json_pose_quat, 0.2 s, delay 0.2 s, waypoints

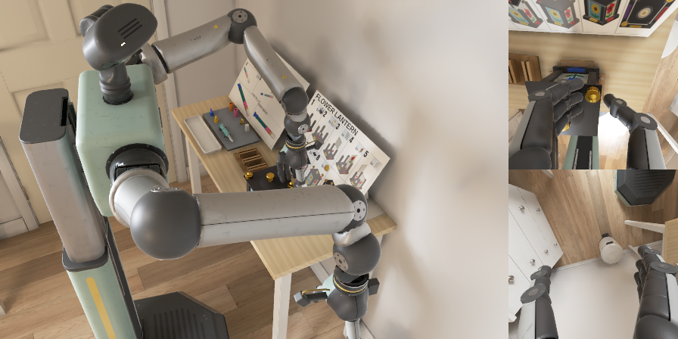R 413 -531 354, 0 0 -100, 0 100 0, 126, tips 0 -75 145, 23 74 147, 0 74 147, -23 74 147. L 517 80 159, 0 1 -100, 17 -98 -1, 31, tips 0 25 145, 23 -23 147, 0 -24 146, -23 -24 146. Base. Camera 135 -968 1209, 18 72 -67, 97 -24 0
{"right": {"position": [0.413, -0.531, 0.354], "rotation": [0.001, 0.000, -1.000, -0.001], "gripper": 0.126, "thumb": [0.000, -0.075, 0.145], "index": [0.023, 0.074, 0.147], "middle": [0.000, 0.074, 0.147], "ring": [-0.023, 0.074, 0.147]}, "left": {"position": [0.517, 0.080, 0.159], "rotation": [0.006, -0.996, -0.088, 0.002], "gripper": 0.031, "thumb": [0.000, 0.025, 0.145], "index": [0.023, -0.023, 0.147], "middle": [0.000, -0.024, 0.146], "ring": [-0.023, -0.024, 0.146]}, "base": [0.000, 0.000, 0.000]}

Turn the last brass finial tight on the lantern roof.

{"left": {"position": [0.518, 0.083, 0.159], "rotation": [0.006, -0.860, -0.510, 0.005], "gripper": 0.032, "middle": [0.000, -0.024, 0.147], "ring": [-0.023, -0.023, 0.146]}}
